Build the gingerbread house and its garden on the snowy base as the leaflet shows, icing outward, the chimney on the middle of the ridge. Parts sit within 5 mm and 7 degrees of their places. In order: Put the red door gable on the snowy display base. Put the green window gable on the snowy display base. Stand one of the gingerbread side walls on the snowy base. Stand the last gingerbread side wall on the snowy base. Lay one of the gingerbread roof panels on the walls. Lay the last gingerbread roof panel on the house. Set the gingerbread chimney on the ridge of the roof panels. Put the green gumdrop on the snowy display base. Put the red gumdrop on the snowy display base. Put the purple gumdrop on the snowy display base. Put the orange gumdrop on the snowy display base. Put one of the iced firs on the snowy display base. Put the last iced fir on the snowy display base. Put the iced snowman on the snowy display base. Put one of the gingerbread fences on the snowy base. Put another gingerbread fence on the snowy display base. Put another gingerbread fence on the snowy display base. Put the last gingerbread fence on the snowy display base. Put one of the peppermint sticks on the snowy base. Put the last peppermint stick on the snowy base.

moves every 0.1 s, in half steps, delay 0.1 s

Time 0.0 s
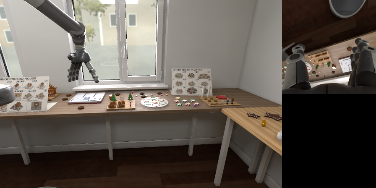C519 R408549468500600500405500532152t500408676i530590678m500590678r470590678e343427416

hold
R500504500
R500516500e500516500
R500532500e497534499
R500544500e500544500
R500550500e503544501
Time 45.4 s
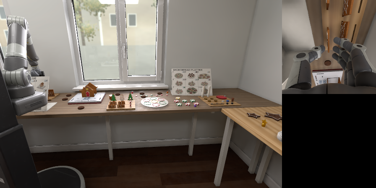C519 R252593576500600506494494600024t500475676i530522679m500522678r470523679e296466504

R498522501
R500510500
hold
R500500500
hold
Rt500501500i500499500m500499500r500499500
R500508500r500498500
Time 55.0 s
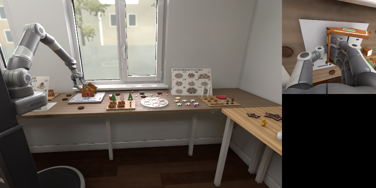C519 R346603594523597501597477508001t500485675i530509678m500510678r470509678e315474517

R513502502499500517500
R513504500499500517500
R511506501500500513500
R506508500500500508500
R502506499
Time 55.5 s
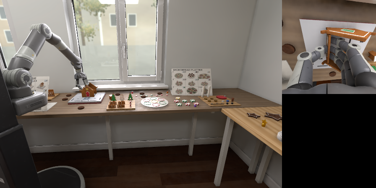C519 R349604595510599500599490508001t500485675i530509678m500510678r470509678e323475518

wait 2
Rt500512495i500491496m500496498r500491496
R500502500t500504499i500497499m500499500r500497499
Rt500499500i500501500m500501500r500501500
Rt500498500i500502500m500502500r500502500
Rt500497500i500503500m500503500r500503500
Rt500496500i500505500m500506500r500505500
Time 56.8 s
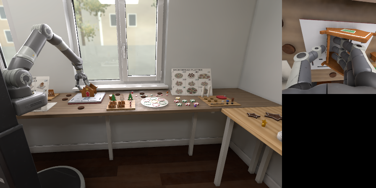C519 R349604595509600501599491508022t500476676i530522678m500521678r470521678e324475518

hold
R500490500
R500478500
R493464498500498500500
R484456497498492501500
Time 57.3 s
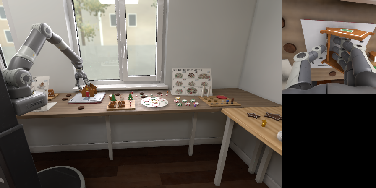C519 R349601595509600501599491508022t500476676i530522678m500522678r470521678e324474517

R463456495498484501500
R439462492498476501500t500499500i500501500m500501500r500501500
R419470488498468501500
R407480483499466503500
R400488483499466503500
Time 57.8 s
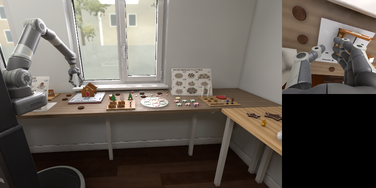C519 R330590592507600502594492533024t500475676i530522678m500522678r470522678e318467508

R399492483498466501500
R397496486498468501500
R397498486499470503500
R400498483499470503500e481496493
R399498483499472503500e482498495
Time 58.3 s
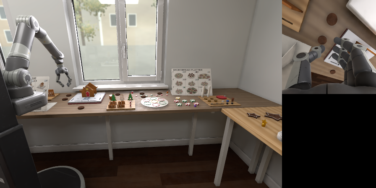C519 R302589587506600503579494560024t500475676i530522678m500522678r470522678e310464505

R397496486499472503500
R397498486498472501500
R399498483500472500500
R399496483501472502500
R399494483501472502500
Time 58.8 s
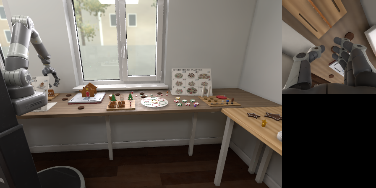C519 R273588582504600504560494580024t500475676i530522678m500522678r470522678e302465504

R399496483501470502500
R397496484501470502500
R399496485500472500500
R399496485500470500500
R399498483501468502500
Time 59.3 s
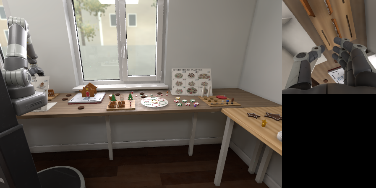C519 R247587579503600505538494592024t500475676i530522678m500522678r470522678e295467505

R397500484501468502500
R401504485500466500500
R403510484501464502500
R410516486503466501500
R429526488503472501500
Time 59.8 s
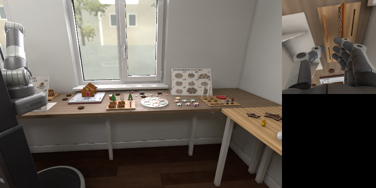C519 R217589574501600506503494600024t500475676i530522678m500522678r470522678e281476509

R449534491501478502500
R474532496501488502500
R492524500
hold
R500502500
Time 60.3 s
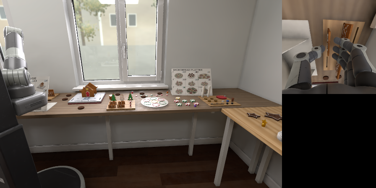C519 R210596572500600506492494600024t500475676i530522678m500522678r470522678e276481512

hold
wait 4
R503498501
hold
hold
hold
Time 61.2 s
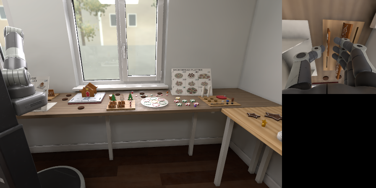C519 R210596573499600506493494600024t500475676i530522678m500522678r470522678e277480512

R500508500t500502500i500499500m500499500r500499500
R500518500
R500532500t500501500
R500538500i500499500m500499500r500499500
R500532500
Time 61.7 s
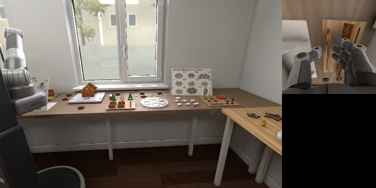C519 R210603573500600506493494600022t500477676i530521678m500521678r470521678e275483514

R500522500
R501512497
hold
R500498500
Rt500505500i500495500m500496500r500496500
